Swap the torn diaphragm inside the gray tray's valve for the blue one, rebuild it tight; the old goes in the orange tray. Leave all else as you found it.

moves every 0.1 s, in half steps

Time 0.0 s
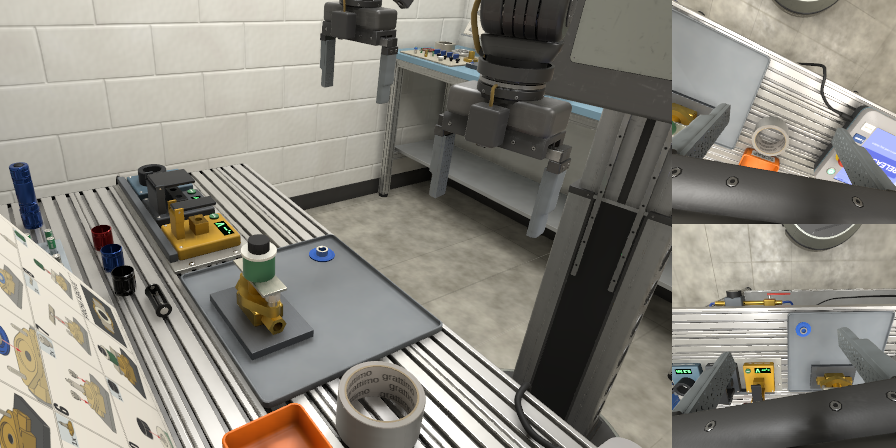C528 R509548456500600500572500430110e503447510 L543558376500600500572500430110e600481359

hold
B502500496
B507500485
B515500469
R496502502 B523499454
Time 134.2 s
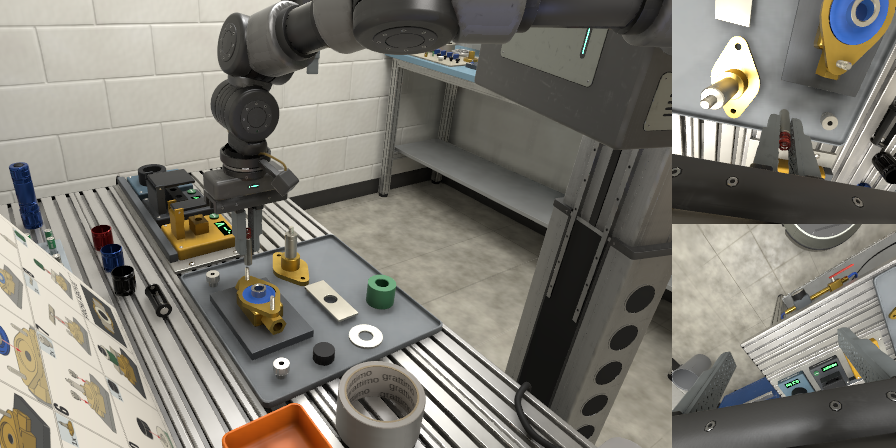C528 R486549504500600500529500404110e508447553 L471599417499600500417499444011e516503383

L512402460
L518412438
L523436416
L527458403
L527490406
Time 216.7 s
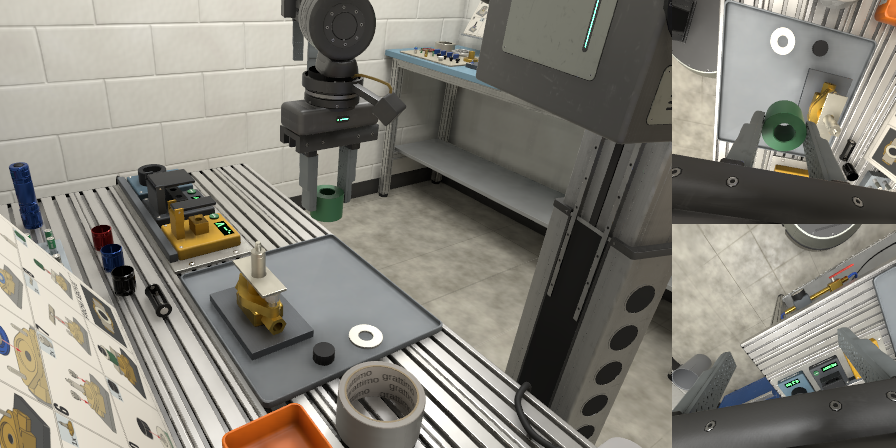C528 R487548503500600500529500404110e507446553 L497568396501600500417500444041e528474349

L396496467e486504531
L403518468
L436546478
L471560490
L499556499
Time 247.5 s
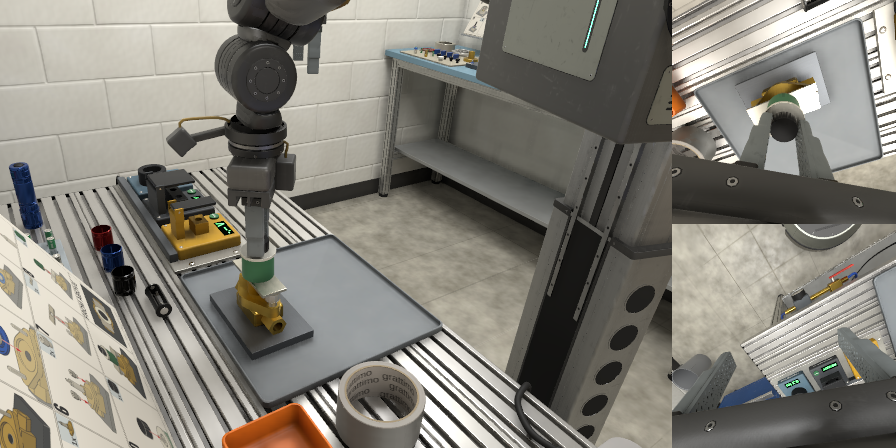C528 R487548503500600500529500404110e507446553 L479582390500600500513499599027e522480359

L500500500500626500500e500504497
L500500500500628500500e500500500
L500500500500628500500e499504501
L500500500500628500500
L500500500500622500500e500500500
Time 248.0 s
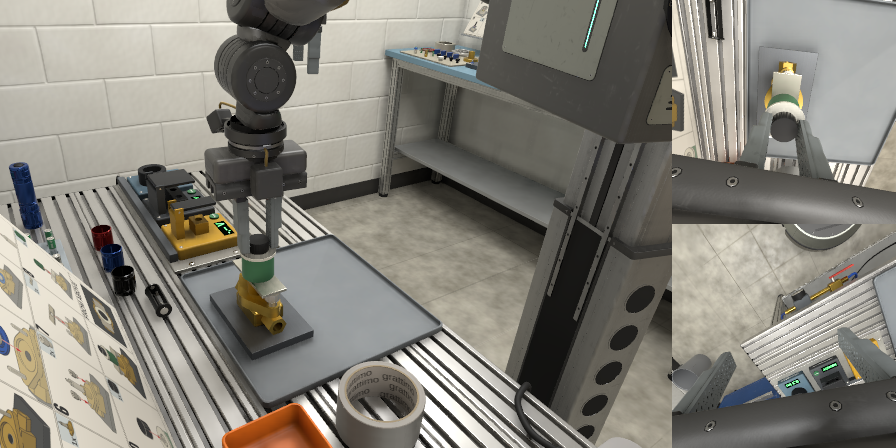C528 R487548503500600500529500404110e507446553 L479582390501600500589499545027e522480359

L500500500500594500500
L500500500500562500510
L500500500500530500508
L500500500500512500500
hold
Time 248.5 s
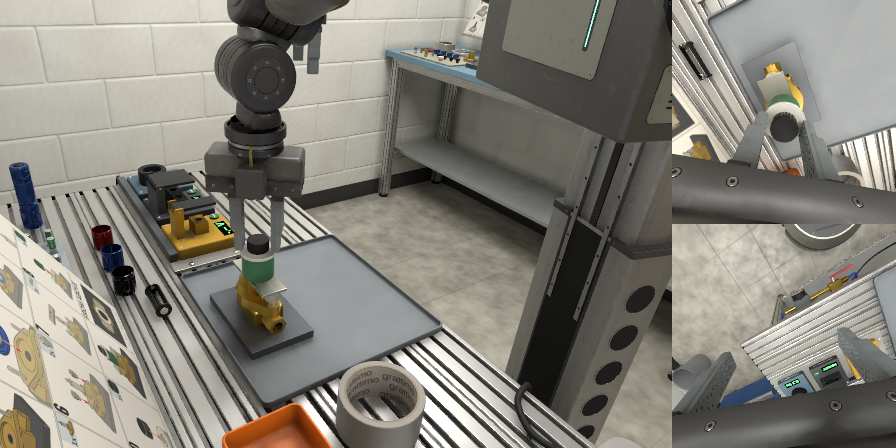C528 R487548504500600500529500404110e507446553 L479582390500600500600500497035e522480360

L500500500500492500500
L500500500500452500500
L500500500500406500500
L500500500500380500500
L501500499500372500500
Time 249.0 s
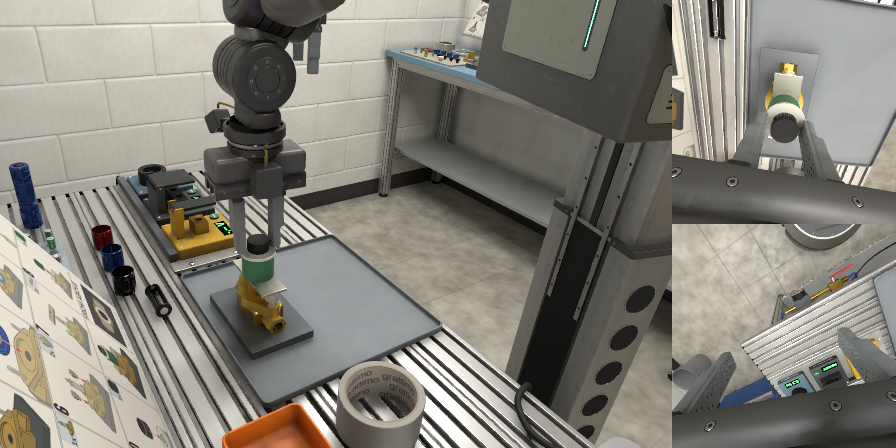C528 R487548504500600500529500404110e507446553 L479582390501600500583499555035e522483357

L503500500500374500500
L500500500500372500500
L500500500499372501500
L500500500500374500500e501516493
L500500500500376500500e501504496
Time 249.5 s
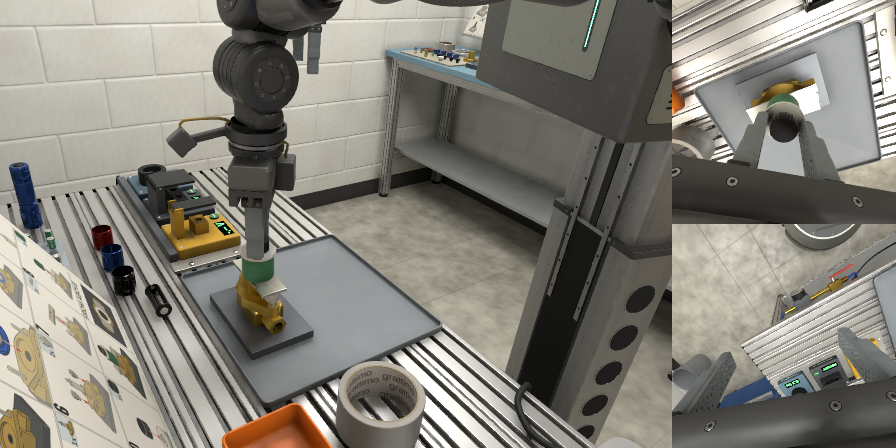C528 R487548503500600500529500404110e507446553 L479582390500600500501500600035e522490354

L500500500500374500500e499498504
L501500501500372500500e500500500
L501500501500372500500e499498504
L500500500500374500500e500500500
L500500500500374500500e500500500
